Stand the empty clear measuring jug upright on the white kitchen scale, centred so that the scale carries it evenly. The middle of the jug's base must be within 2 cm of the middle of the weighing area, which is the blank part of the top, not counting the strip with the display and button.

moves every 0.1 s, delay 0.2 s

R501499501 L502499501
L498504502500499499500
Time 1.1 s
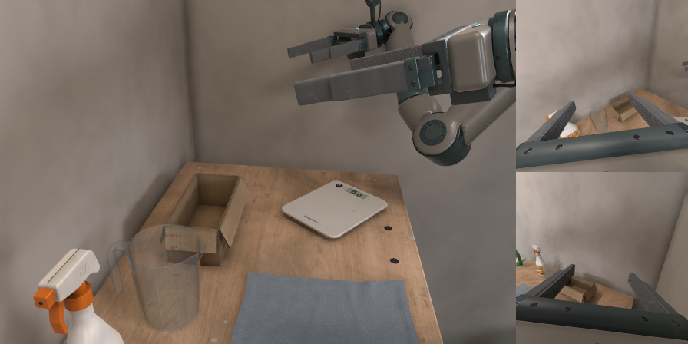C527 R526560525407517467469513594128e603596479 L521535380421531553557502582128e607535268

L492513503500498498500
L482527505499495496500
L472540506499493494500
L466550508498490491500
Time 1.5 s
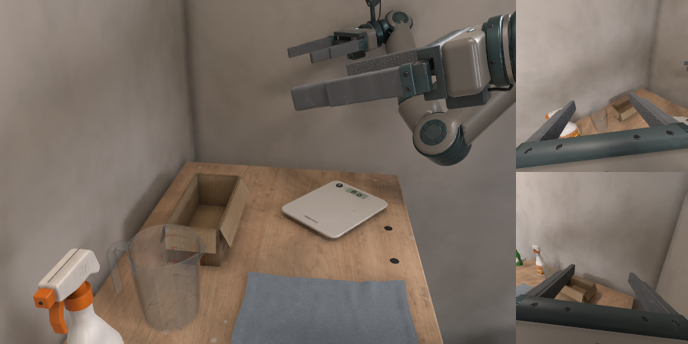C527 R526560525407518467469513594128e603596479 L519539380421533552555501583128e605538270

L462556508498488490500
L461558508498487489500
L461560508498486489500
L461560508498486488500e471539545
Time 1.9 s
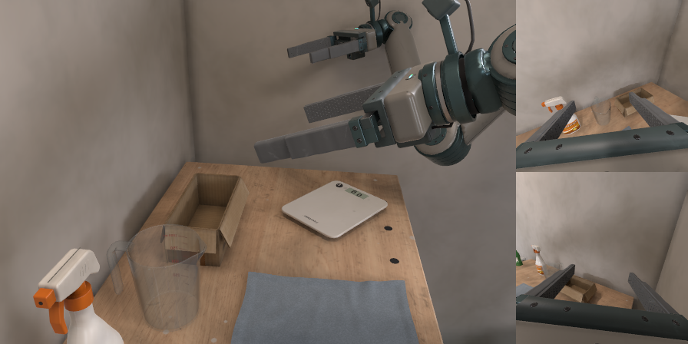C527 R525560525407518467469513594128e603596479 L506557382420542541544497590128e596552281

L461560508498485488500e472537547
L461560508498485488500e474533548
L461559507498486488500e475528548
L462558507498487489500
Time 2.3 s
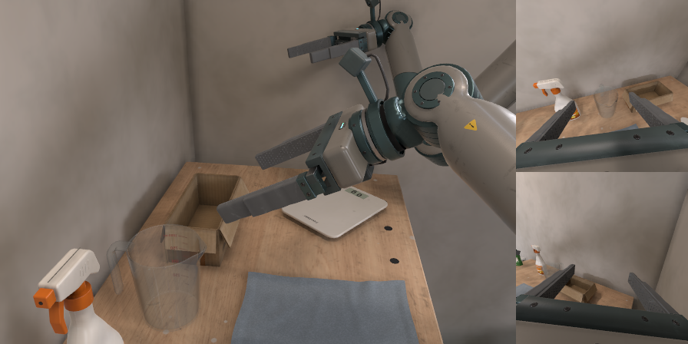C527 R526560525407518467469513594128e603596479 L492578385421554527529493596128e587564296

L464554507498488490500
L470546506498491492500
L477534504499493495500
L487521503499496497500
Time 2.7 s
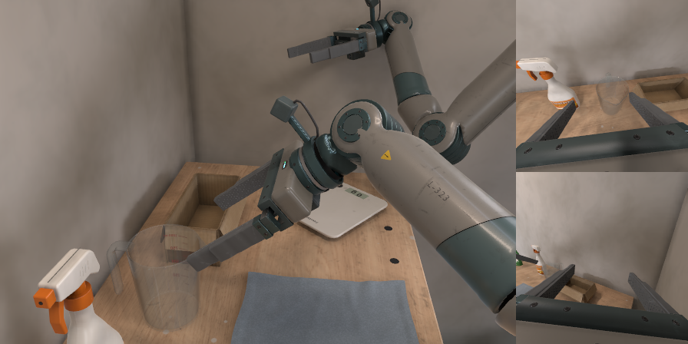C527 R526560526407518467469513594128e603596479 L479597387425564516514493599128e580571310

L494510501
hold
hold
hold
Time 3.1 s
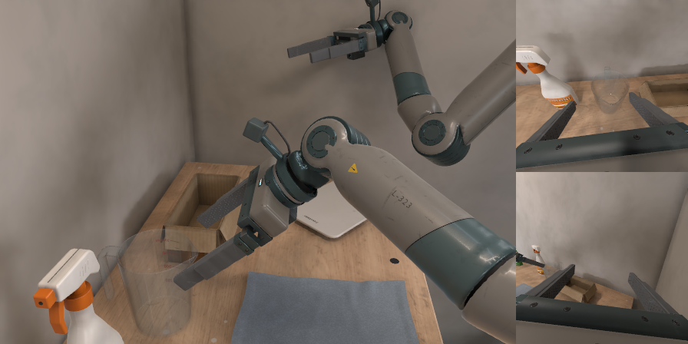C527 R526560526407517467469513594128e603596479 L476602388427567512511493599128e578572314

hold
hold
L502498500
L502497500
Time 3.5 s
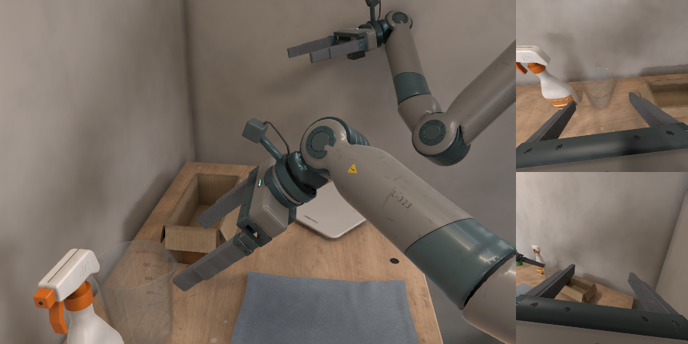C527 R526560526407518467469513594128e603596479 L476602388427567512511493599128e578572314

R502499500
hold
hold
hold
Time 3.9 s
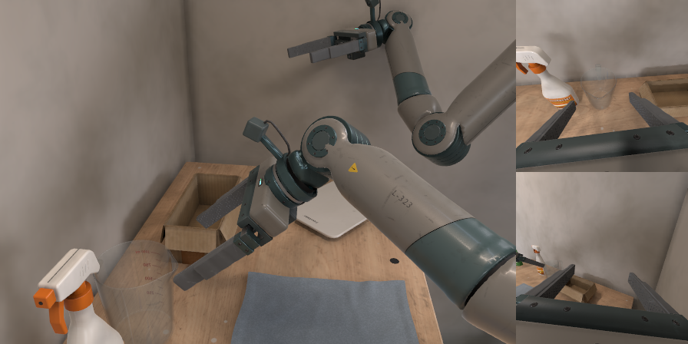C527 R526560526407517467469513594128e603596479 L476602388426567512511493599128e578572314

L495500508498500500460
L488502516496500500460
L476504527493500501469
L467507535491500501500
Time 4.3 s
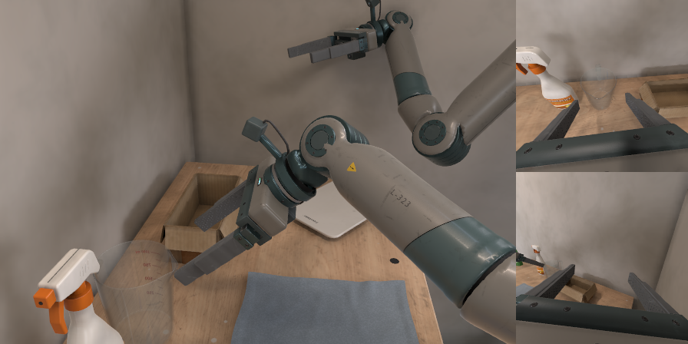C527 R526560525407517467469512594128e603596479 L474602389427567511511495599088e576572317

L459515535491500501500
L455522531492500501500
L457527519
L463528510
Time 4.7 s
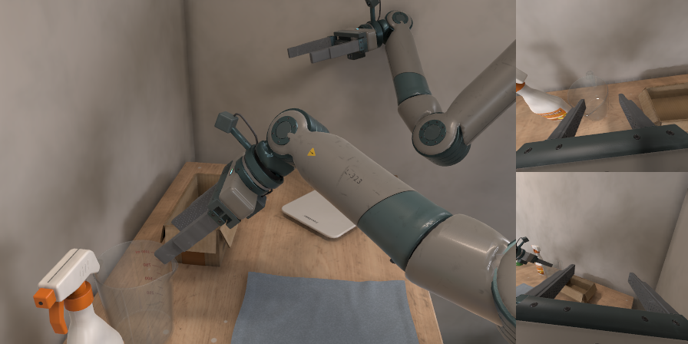C527 R526560526407518467469513594128e603596479 L461607400426567505511505599079e567571334

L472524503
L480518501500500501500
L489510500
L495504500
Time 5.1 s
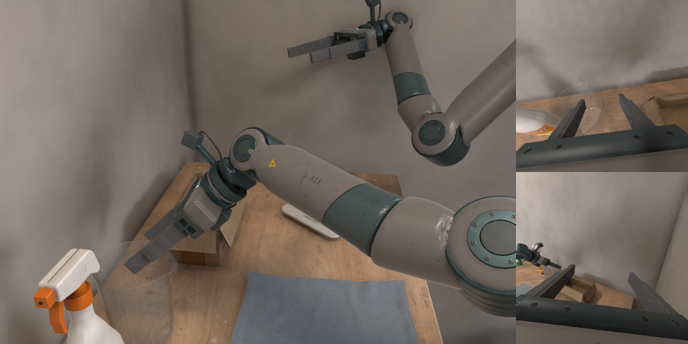C527 R526560526407518467469513594128e603596479 L450616403426567503511507599079e564570344

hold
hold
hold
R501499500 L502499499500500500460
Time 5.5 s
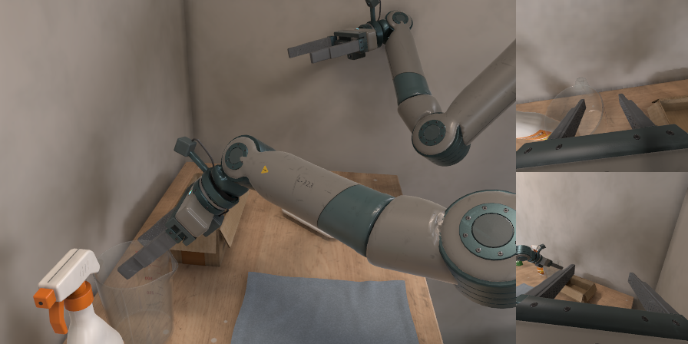C527 R526560526407517467469513594128e603596479 L448617403426567503511507599079e563570345

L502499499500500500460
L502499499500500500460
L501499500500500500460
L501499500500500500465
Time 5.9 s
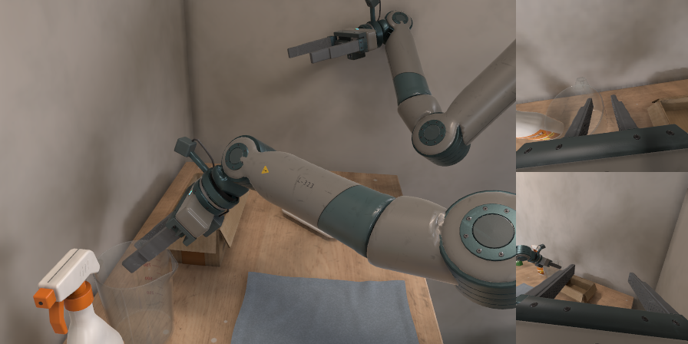C527 R526560526407517467469513594128e603596479 L448617403426567503511507599035e563570345

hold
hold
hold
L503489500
